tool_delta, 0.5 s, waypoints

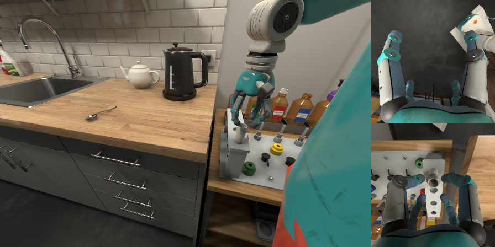R 164 186 313, 1 100 0, -51 1 86, 45, tips 0 -29 123, 29 0 123, 0 29 123, -29 0 123. L -530 120 -26, 0 100 0, 68 0 73, 126, tips 0 73 123, 73 0 123, 0 -73 123, -73 0 123. Base. Head -47 33. Camera 411, 0 54 84, 100 0 0

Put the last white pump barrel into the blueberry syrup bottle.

R500501524500500500495t500502501i498500500m500498500r502500500 L500501500 B500500500
